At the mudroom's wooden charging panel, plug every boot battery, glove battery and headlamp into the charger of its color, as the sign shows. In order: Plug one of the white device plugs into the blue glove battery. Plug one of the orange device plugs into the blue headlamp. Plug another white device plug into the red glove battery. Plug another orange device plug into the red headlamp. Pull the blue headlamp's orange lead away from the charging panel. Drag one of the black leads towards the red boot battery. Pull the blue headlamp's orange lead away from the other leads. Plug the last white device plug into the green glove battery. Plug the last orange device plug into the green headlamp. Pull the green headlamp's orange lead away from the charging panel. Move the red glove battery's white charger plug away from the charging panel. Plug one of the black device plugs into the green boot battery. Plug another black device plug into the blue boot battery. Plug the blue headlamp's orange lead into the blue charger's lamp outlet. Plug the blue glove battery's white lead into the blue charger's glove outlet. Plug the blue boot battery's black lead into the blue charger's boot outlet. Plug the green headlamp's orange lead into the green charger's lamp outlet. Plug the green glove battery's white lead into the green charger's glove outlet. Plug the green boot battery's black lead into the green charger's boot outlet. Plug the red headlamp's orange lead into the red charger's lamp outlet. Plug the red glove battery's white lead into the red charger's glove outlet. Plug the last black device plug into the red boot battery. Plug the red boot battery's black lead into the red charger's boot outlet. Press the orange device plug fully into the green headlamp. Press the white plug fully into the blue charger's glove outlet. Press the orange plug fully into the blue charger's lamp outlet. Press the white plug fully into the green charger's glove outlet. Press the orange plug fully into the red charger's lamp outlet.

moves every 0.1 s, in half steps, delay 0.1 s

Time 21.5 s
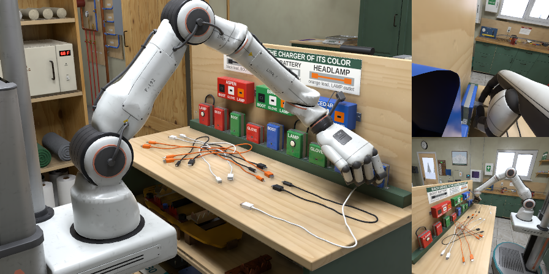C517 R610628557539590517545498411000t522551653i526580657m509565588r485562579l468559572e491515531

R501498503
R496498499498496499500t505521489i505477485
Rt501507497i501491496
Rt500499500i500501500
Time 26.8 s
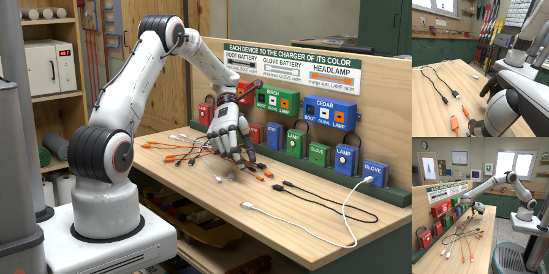C517 R532626594536589473461489409045t522520675i521612676m509562605r486557594l470555585e474525563

R531524468492490502500
R516526484494494501500
R506528494
R517518504
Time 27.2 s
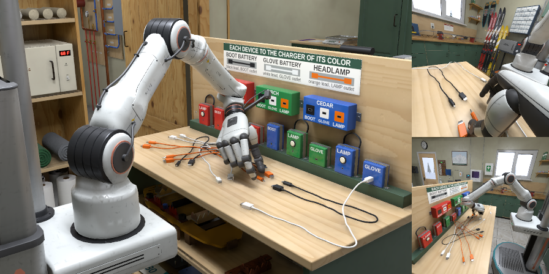C517 R537632590536589471465484408045t522520675i521612676m509562605r486557594l470555585e477528564

R531504511
R539498514t496500500
R537496513t500500499i500497495
R522482507t501504493i501491484
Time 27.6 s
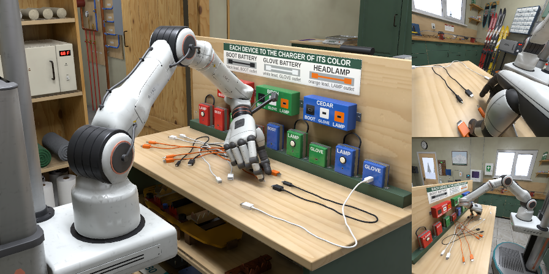C517 R544632593536589470465484408043t520522675i521611675m509562605r486557594l470555585e480534566

R504470501t503509485i502489482
R486478503505498496500t502508483i502490488
R473498504508500496500i502490496
R467506506508500496500t500507494i501491499
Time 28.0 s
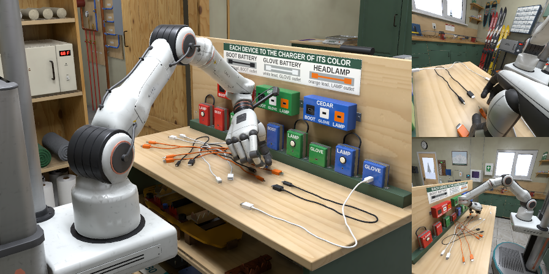C517 R542629594537589473465487407027t524531657i524596657m509562605r486557594l470555585e478531565

R465506505509500497500t501510498
R465506505509500497500t501509499i500495500
R468506505508500498500t501506500
R467506506508500498500t500502500
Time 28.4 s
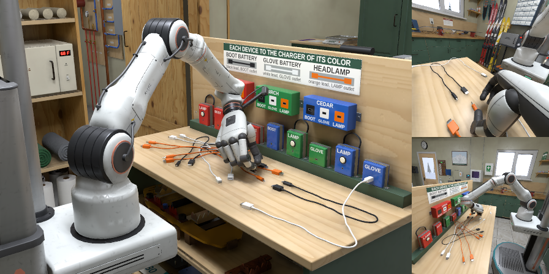C517 R535631597540589479464494407013t524541655i525589657m509562605r486557594l470555585e474526564

R471506504508500498500t500501500
R482504502507500500500t500503500
Rt500500499i500498499
R499498497t500505497i501493497m500500497r500500498l501500498
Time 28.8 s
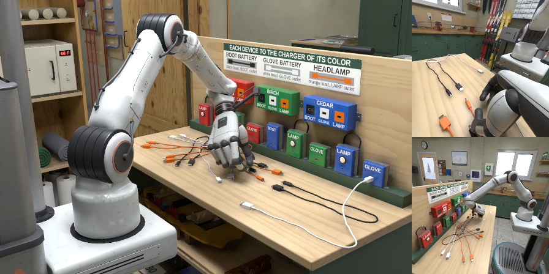C517 R531632598541589483464498407010t524544655i525588657m509562605r486557594l470555585e472524562

Rt500501499i500498499m500500501r499500500l501500500
Rt501505499i501496499m500500498r500500498l500500498
Rt500500501i499503501m500500502r500500501l500500501
hold
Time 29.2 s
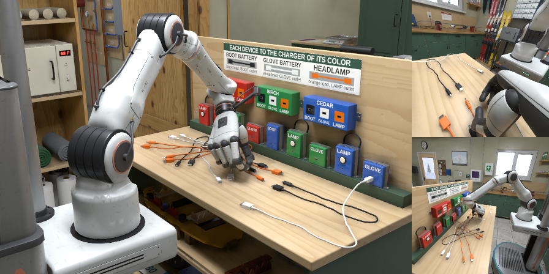C517 R531632598541590483464498407004t525547653i526584656m509562604r486557592l470555583e472524562

hold
Rt500499501
R501498496
hold
hold
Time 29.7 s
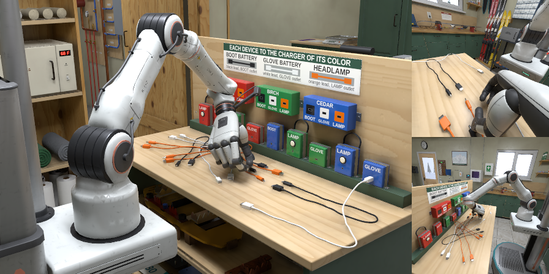C517 R531632598541590483464498407008t524545655i525587656m509562605r486557593l470555585e472524562

hold
R510500492500506500500t500497500i500504500
R521502487500512500500
R531506482500516500500
R532508481500516500500
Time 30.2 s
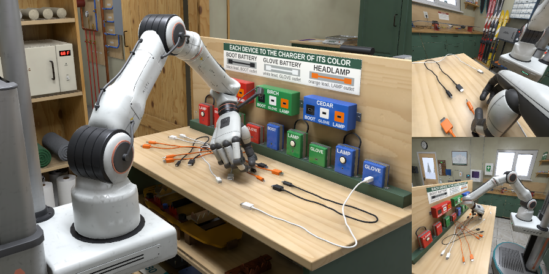C517 R534633596539590480459498409012t524543655i525591656m509562605r486557593l470555585e475526563

R527512485500512500500
R521516487501508498500
R510520492
R503524495
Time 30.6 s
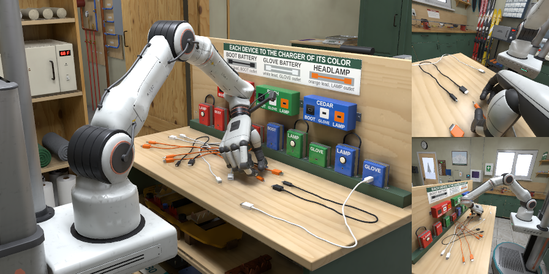C517 R540636593538590477451498413012t524543655i525591656m509562605r486557593l470555585e479530563

R498520499
R498514499
R499508497
hold
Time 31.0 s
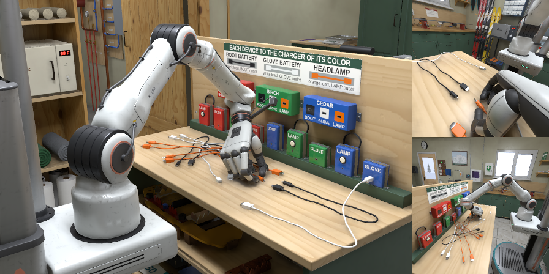C517 R540640593538589477451498413012t525543654i525591656m509562605r486557593l470555585e480531564

R501502496
R501502496499500502500t500504501i500498501
Rt499506501i500496501
Ri500495500
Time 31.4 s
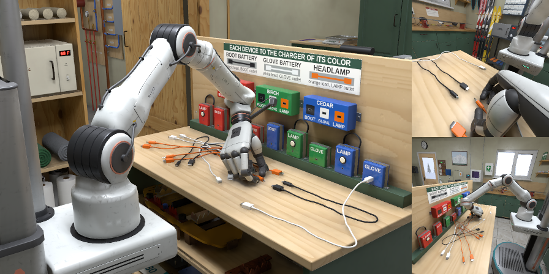C517 R540640593538590477452498413010t525545654i525590657m509562605r486557593l470555585e480531564

Rt499503500i500495500
Ri500495500
Rt499501500i500495500
Rt499502500i501495500
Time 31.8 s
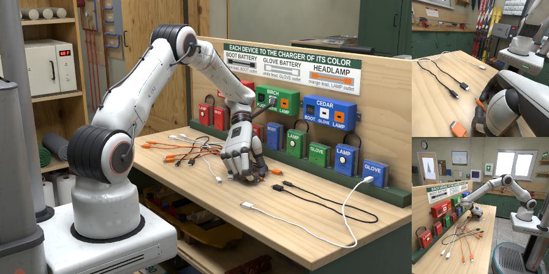C517 R540640593538590477451498413003t525549654i525584657m509562605r486557593l470555585e480531564

Rt499503500i501495500
Rt499504500i500495500
Rt500501500i500499499m500500499
Rt500503498i501497497m500500496r500501496l501501497
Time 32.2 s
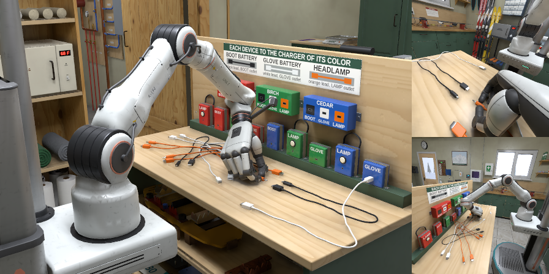C517 R540640593538590477451498413000t525550655i526580657m509562605r486557593l470555585e480531564

Rt500506497i501494496m500499495r500500496l501501496
Ri501495497m500500495r500500496
Rt500506498i501494498m500500495r500500496l501501496
Rm500500496r500500496
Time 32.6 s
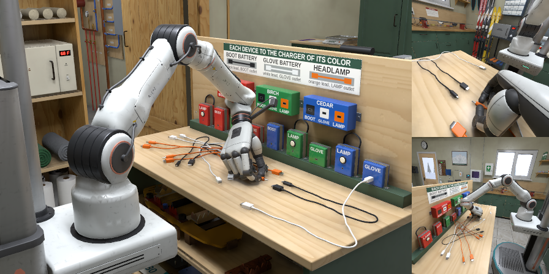C517 R540640593538590477451498413000t525551653i526578655m509562599r486557589l470556581e480531564

Rm500500496r500501496l500501497
Rm500500496r500501496l500501497
Rt500505499
R503500499500488500500t500502499i500498499m500500501r500499500l501500500
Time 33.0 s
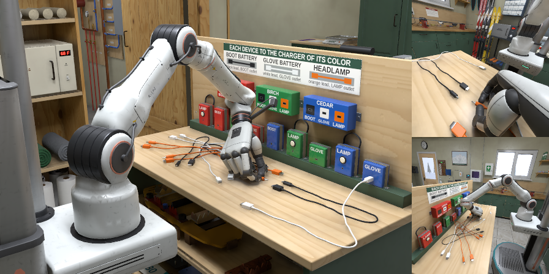C517 R540640593538590477451498413000t525552653i526578656m509562594r486558584l470558576e480531564

R506498502500474500500t500499500i500501500m500500503r500499502l500499502
R507498500500468500500i500501500
R508496503500468500500t500498500i500501500r500500501
R501498503500478500500t500498500i500502500
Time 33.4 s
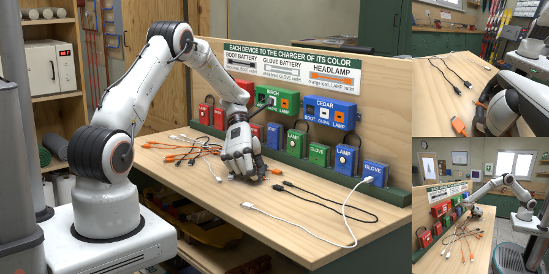C517 R541640594541590484468498405000t525550653i526580656m509561596r487557585l469557577e476527563

R489498502t500497500i500503500
R488500499t500497500
R494500498t500498500i500501500
R499502497
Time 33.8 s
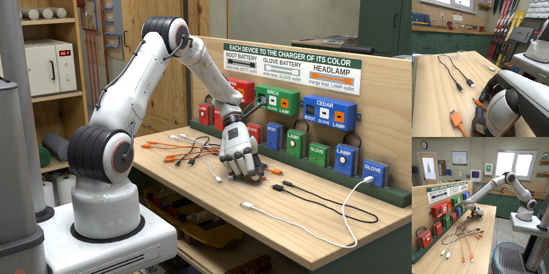C517 R540640595542590487475498403003t525547653i526583656m509562596r487557586l469557578e475526563

Rt499505502i500496501m499500509r499500508l501498507
hold
Rt499505501i500496500
Rt499501499i500498498m500501501
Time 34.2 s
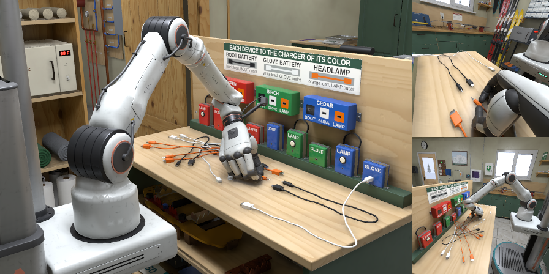C517 R540640595542590487475498403000t525550655i526580657m509561604r486557593l470555584e475526563

Rt500504497i501495496m500500497r500501497l500501497
Rt500507496i501492495m500500495r500500496l501501496
Rm500500495r500500496
Rt500507498i501493497m500500495r500500496l501501496
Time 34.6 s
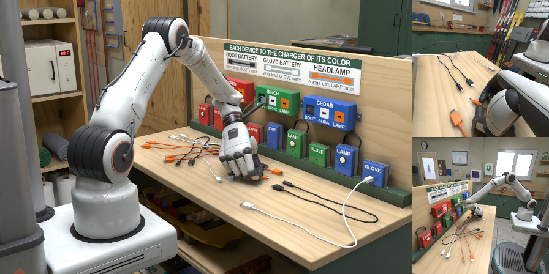C517 R540640595542590487474498403000t525551653i526578655m509562601r486557590l470556581e475526563

Rm500500496r500501496
Rm500500496r500501496l501501497
Rm500500496r500501496l500501497
R499498497t501511496i502490495m500500496r500501496l500501497
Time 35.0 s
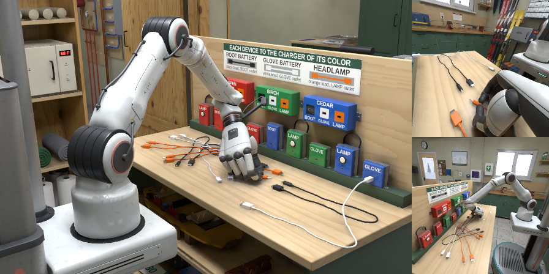C517 R540640595542590487474498403000t525552653i526578656m509562595r486558585l470557577e475526563

R498488496t502518492i503483490m500501497l500501497
R501476496500498500500t503521490i504481488m500501497r499501498
R502462494500496500500t503518492i502483491m500501497r499501497l500501498
R508454491500492500500t503513494i500487493m500501496r500501497l500501497
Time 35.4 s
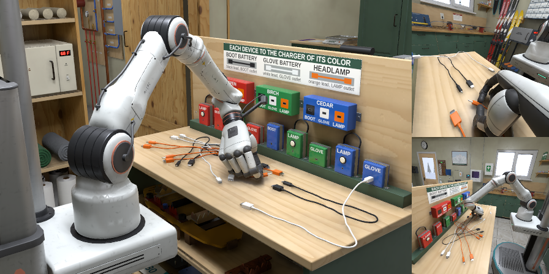C517 R540637595542590487475498403000t524553653i528577656m509563591r486559581l469559574e474524561

R521448483500482500500t503510496i501491496m500501497r500502497
R535446473499474502500t503511495i502490495m500501499r500502499
R546446464499470502500r499502500
R555452458499466502500t503514493i503488493m500500501l500500501
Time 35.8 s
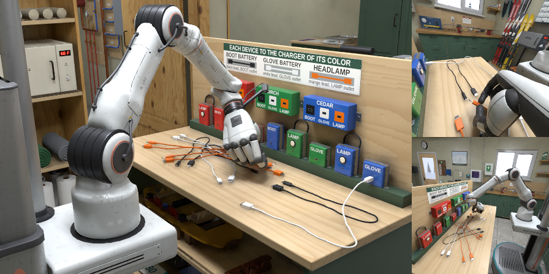C517 R546626592543590494490497401000t524552654i526577656m509564588r486561579l469560571e471515552

R561462452499466502500t503516492i503486492
R565476447499466502500t503519491i502484490
R564492444499466502500t504521489i502482488
R562506443498466499500t504523487i500479486
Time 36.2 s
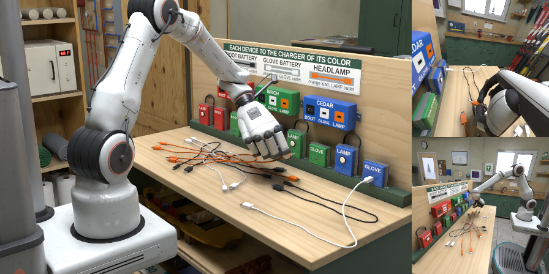C517 R559620582541591504517497401000t524553654i531577656m509564588r485561579l468560572e470507540

R561518442498466499500
R559524445497466501500
R557524451497468501500
R553522461498472499500
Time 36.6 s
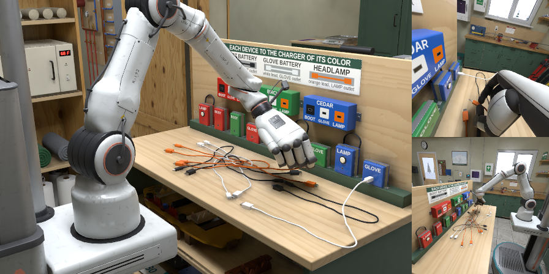C517 R572624571537592513542496409000t524553654i527577656m509564588r485561579l468560572e472505532

R546520482501480498500
R532516500501490498500
R518508505
R504502501498500499500i504480487
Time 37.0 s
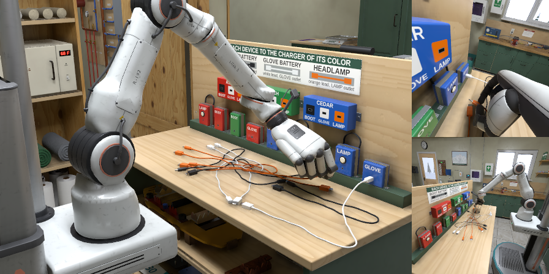C517 R581628569534592518553497415000t524553654i527577656m509564588r485561579l468560572e476506532

Rt505519489i503484490r500501499l501500499
Rt504515492i502488493m500501498r500501498l500501498
Rt504511494i502491495l500501499
Rm500501500l501500500
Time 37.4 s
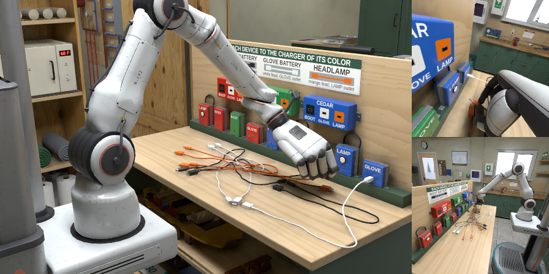C517 R581628569535592517553496415000t525553655i526578657m509565587r485562578l468560571e476506532

R508498503500496500500m500500501r500500501l501499501
R530502513503490499500
R539504517503488499500
R525502510t501512494m500499501l501500501
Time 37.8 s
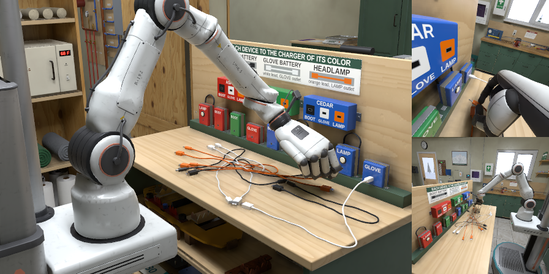C517 R585629571534592520557497418000t526552655i527578657m509565588r486562579l468560571e478508533

R508496503t502515492i502488493
hold
Rt501511494i501491496
hold
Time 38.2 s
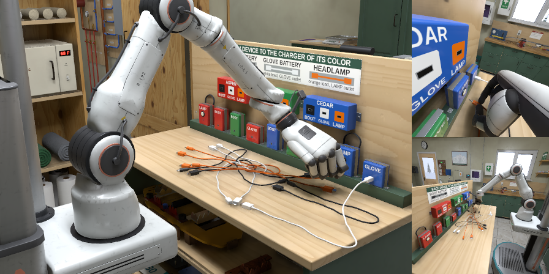C517 R587629572534592520558497419000t526552655i526577656m509564588r486562579l469560572e479508533

hold
hold
hold
R507500504
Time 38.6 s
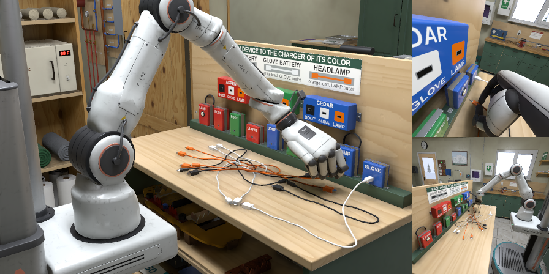C517 R587629572534592520558497419000t526552655i526578657m509564588r486562579l469560572e479508533

R515502510
R517500511
R513498506t502514492i502489494
R508496503t502516491i503487492
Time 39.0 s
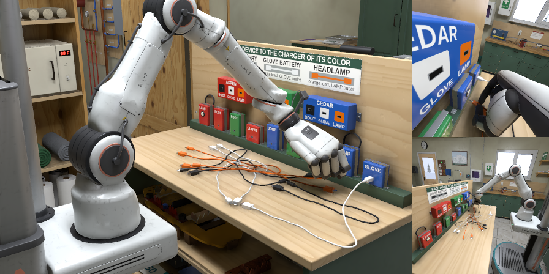C517 R590629574534592520558497419000t526552655i526578657m509564588r486562579l469560572e481510535

R505498503500502500500i503487493
R505498503500504500500t501511494i501491496
R507498507500504500500t502514492i501489494
Rt502516491i502487493
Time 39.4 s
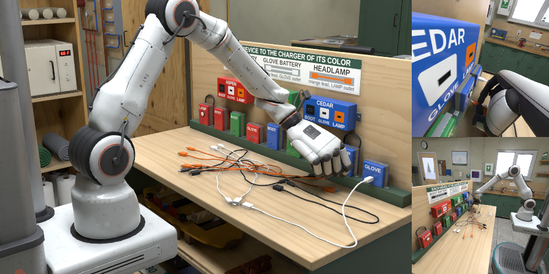C517 R592629575534592519556497417000t525552655i526578657m509564589r486562579l469560572e482511536

Rt502518489i503485491
Rt503521488i503483490
Rt503523486i504481488
Rt504526484i505478486
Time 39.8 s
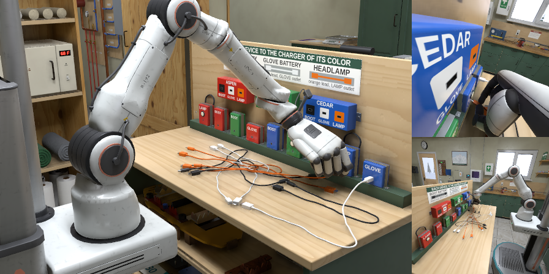C517 R592629575534592519556497417000t526553654i526577656m509564589r486562579l469560572e482511536

R500490500t504530481i505474483
R501480498500502500500t504530480i506474482
R503480499
R503488502501502498500
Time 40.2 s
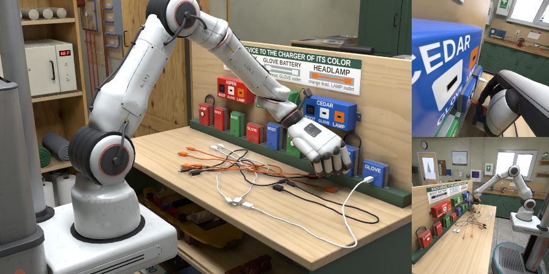C517 R592628575534592519555497417000t525553655i526577657m509564589r486562579l469560572e482511536

R505492503501504498500
R505496503501504498500
R505496503
R507494504501502498500
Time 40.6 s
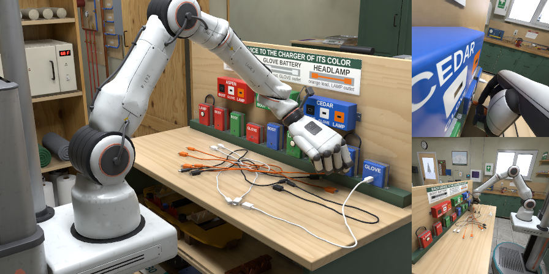C517 R593628576534592518553497415000t524553655i526578657m509564589r486562579l469560572e483512537

R508492506
R509494504
R511494505
R510494507
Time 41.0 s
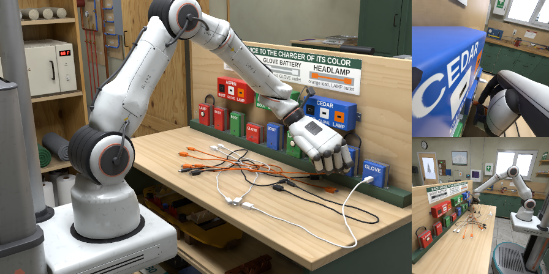C517 R593628576535592518552497415000t524554654i526578657m509564589r486562579l469560572e484513537

R508496506
R510496507
R510496507
R510496507
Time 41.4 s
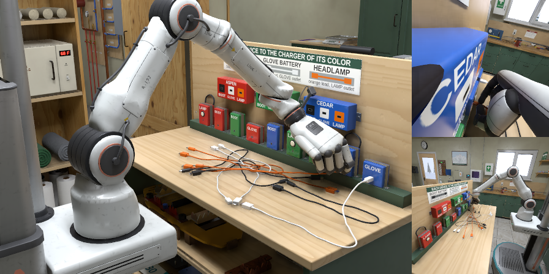C517 R594628577535592518552497415000t523554654i526578657m509564589r486562579l469560572e484513538

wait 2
R503494502t506529482i507472479
R498494499t504522487i505478485
R498494499t501508496i501492496
R498494499t500499500i500501500
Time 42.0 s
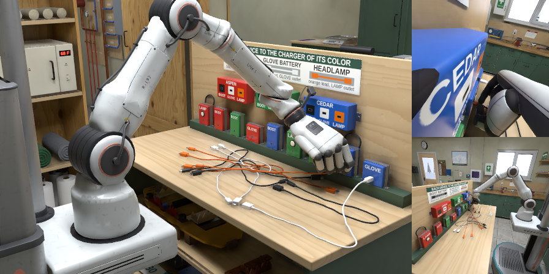C517 R594628577535592518553497415000t524554655i526578657m509564589r486562579l469560572e484512537

Rt500499500
Rt500498500i500502500
Rt500497500i500502500
Rt500494500i499507500m500499503r500499502l500499502
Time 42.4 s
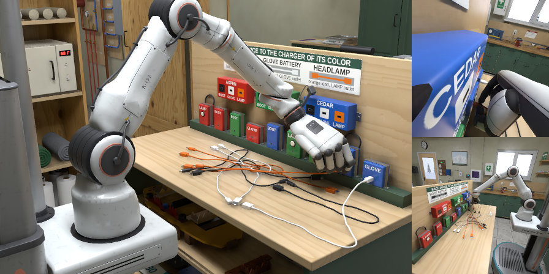C517 R594627577535592518553497415000t523552655i526580657m509564589r486562579l469560572e483512537

Rt500497500i499506500m500499508l501496504
Rt501499500m500497510r500498506l501498506
Ri500500499m500499510r500497510l501498508
Rm500500503
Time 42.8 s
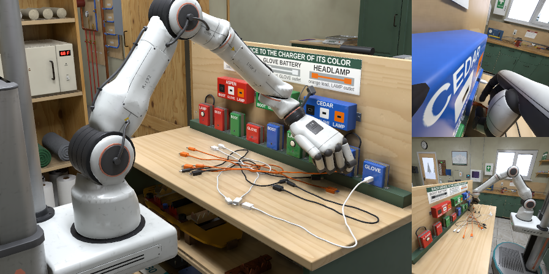C517 R594627577535592518553497415004t524548655i525586657m509561598r486560584l469557577e483512537

Rm500500503r500501504l501499505
Rm500500503r500500503
Rl501500502
Rm500501503
